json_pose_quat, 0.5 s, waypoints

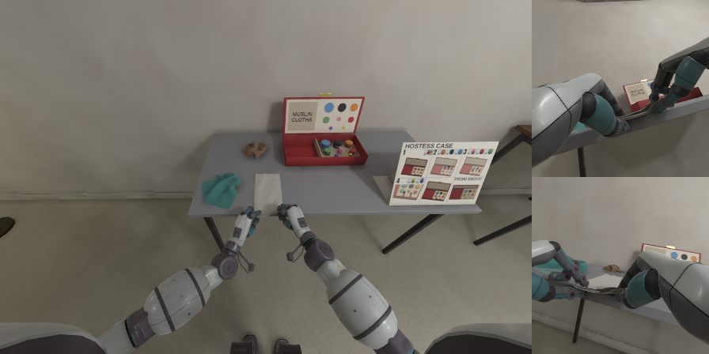R 548 -66 13, 58 47 -67, 76 0 65, 0, tips 22 55 152, 24 76 154, 9 55 85. L 548 39 11, 77 -46 -44, -50 -1 -87, 0, tips 22 -40 155, 26 -63 155, 8 -54 90. Base. Head 0 48. Camera 125 0 733, 67 0 -74, 0 -100 0
{"right": {"position": [0.548, -0.066, 0.013], "rotation": [0.079, 0.586, 0.701, 0.398], "gripper": 0.000, "thumb": [0.022, 0.055, 0.152], "index": [0.024, 0.076, 0.154], "middle": [0.009, 0.055, 0.085]}, "left": {"position": [0.548, 0.039, 0.011], "rotation": [0.196, -0.514, 0.675, -0.492], "gripper": 0.000, "thumb": [0.022, -0.040, 0.155], "index": [0.026, -0.063, 0.155], "middle": [0.008, -0.054, 0.090]}, "base": [0.000, 0.000, 0.000], "head": [0.000, 0.837]}

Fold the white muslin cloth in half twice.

{"right": {"position": [0.550, -0.066, 0.011], "thumb": [0.022, 0.059, 0.151], "index": [0.025, 0.071, 0.153]}, "left": {"position": [0.547, 0.039, 0.013], "rotation": [0.199, -0.513, 0.674, -0.493], "thumb": [0.022, -0.053, 0.152], "index": [0.027, -0.057, 0.153], "middle": [0.008, -0.054, 0.086]}, "head": [0.002, 0.836]}
